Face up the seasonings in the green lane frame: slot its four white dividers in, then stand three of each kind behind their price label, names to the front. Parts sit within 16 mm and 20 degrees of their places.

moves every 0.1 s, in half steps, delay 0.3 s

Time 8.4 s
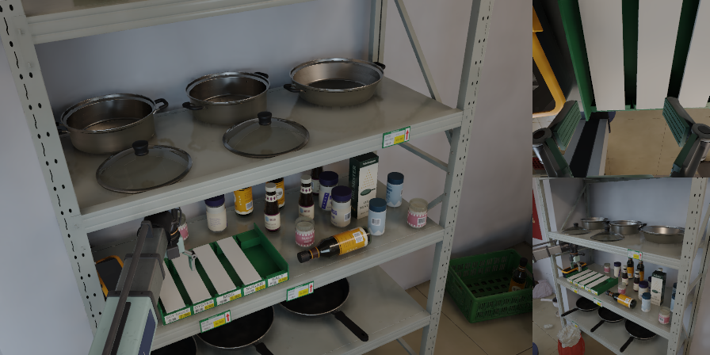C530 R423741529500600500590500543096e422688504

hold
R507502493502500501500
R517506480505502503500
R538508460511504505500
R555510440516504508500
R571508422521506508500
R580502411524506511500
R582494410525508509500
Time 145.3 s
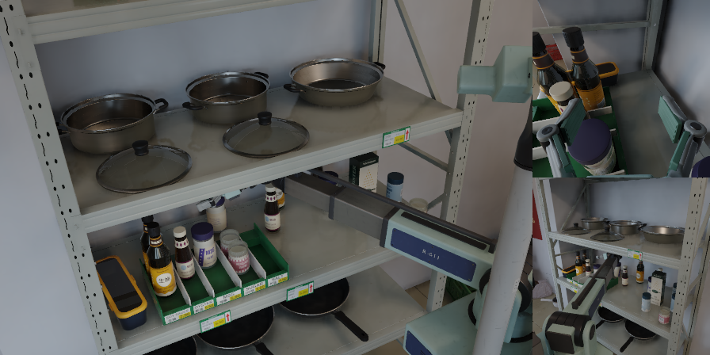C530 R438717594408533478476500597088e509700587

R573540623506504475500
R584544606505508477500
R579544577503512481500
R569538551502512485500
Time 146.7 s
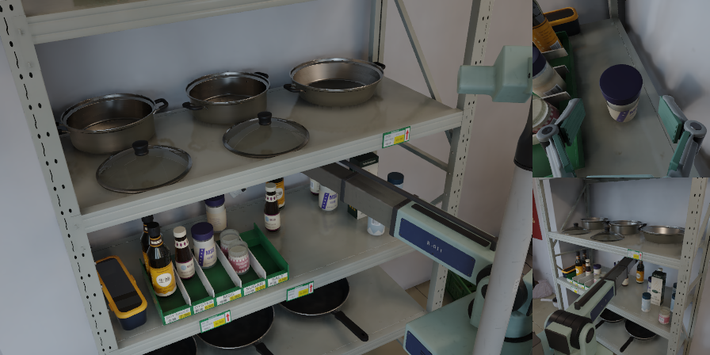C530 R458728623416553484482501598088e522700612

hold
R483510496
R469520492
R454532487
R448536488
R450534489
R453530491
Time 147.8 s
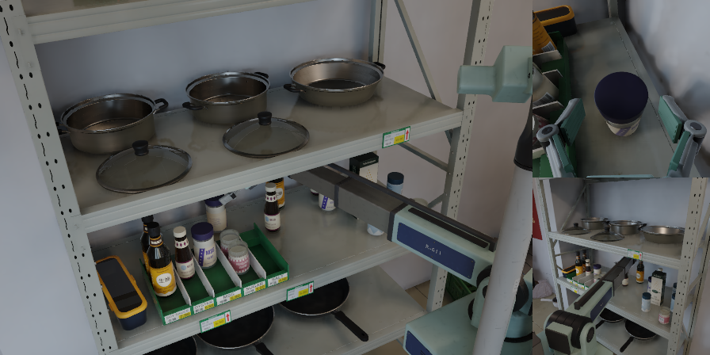C530 R448735621416553484482501598088e512706611

hold
hold
R500500500500500500460
R500500500500500500460
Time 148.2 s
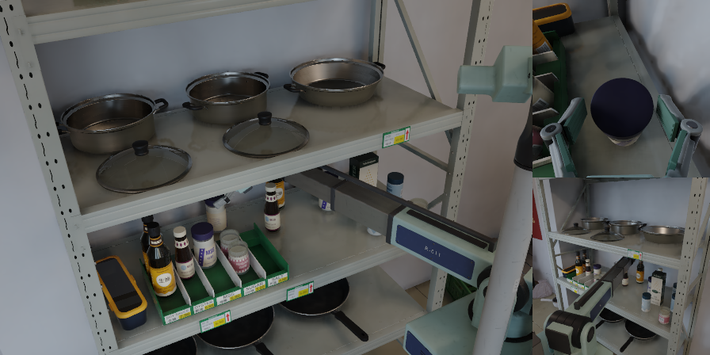C530 R445737620417553485482500598078e509707610

R500500500500500500460
R500500500500500500490
R500500500500500500490
R500500500500500500490
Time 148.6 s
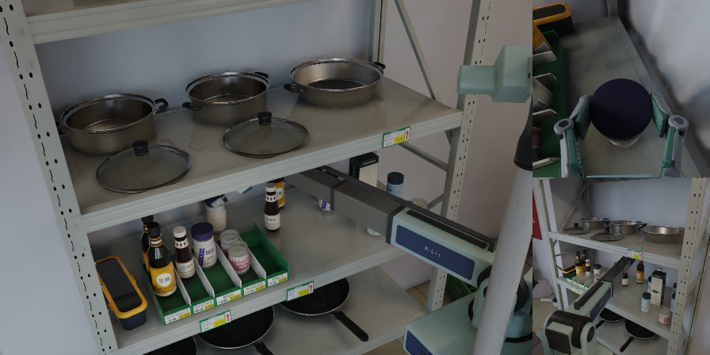C530 R444737620417553485482500598068e509707610

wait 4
R500482500
R498464499
R493456496502508501500
R487460494502516501500
R485474490499526502500
R485486490499532502500
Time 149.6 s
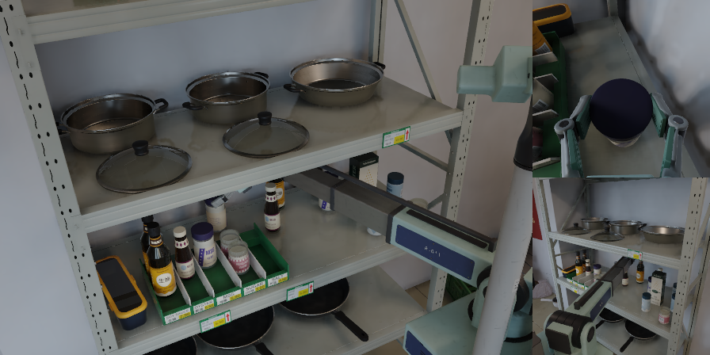C530 R444735620417553485482500598067e509704610

R489494488499536502500
R495500490500536500500
R501504487500538500500
R509506487500538500500
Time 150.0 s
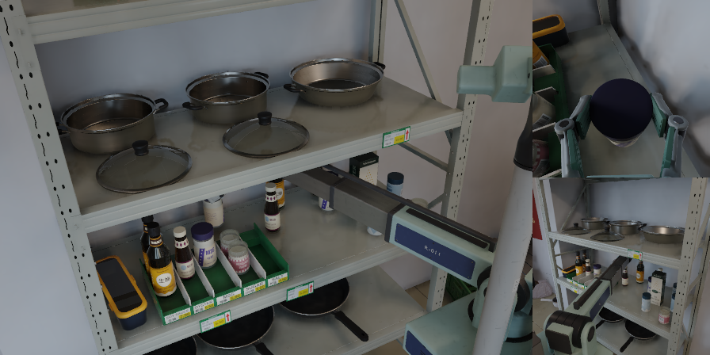C530 R442731619415553495495500600067e508702602

R516508489500540500500
R521508492500542500500
R522506495500540500500
R522502500502538501500
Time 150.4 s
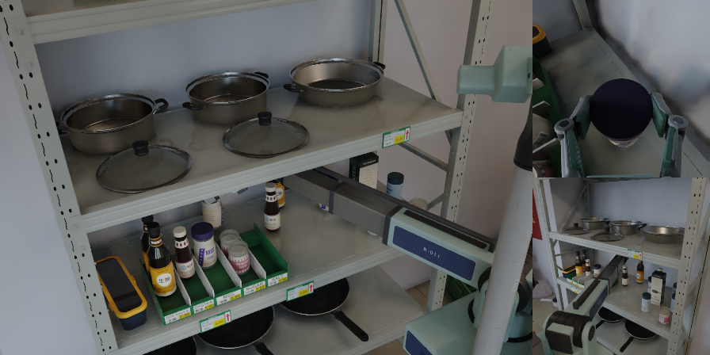C530 R442732617416553512514500599067e509703592

R517496506502536501500
R514492511502536501500
R510484521500538500500
R511480528500540500500
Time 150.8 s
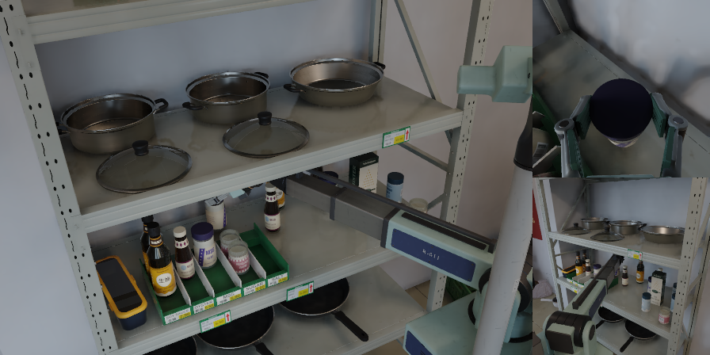C530 R445733616420553529535500594067e510703583

R511474528500538500500
R512474522500534500500
R519472507500532500500
R531472492500532500500
